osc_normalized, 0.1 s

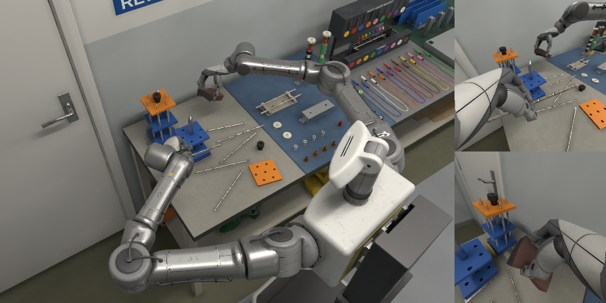R 818 -113 175, -14 44 -88, 96 29 0, 36, tips 13 19 135, 25 73 136, 7 71 136, -11 78 132. L 593 152 204, -20 -45 -87, -92 39 0, 0, tips 18 -43 123, 19 -59 124, 7 -48 68, -11 -47 60. Base. Camera -166 670 1362, 46 -42 -78, -67 -75 1

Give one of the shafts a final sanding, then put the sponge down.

[0.050, -0.032, -0.072, -0.107, -0.030, -0.028, 0.59, 0.000, 0.000, 0.000, 0.000, 0.000, 0.000, 0.000, 0.000, 0.000, 0.000, 0.000, 0.000, -0.015, 0.021, -0.061, 0.018, -0.008, -0.107, 1.00, 0.000, 0.000, 0.000, 0.000, 0.000, 0.000, 0.000, 0.000, 0.000, 0.000, 0.000, 0.000, 0.000, 0.000, 0.000]
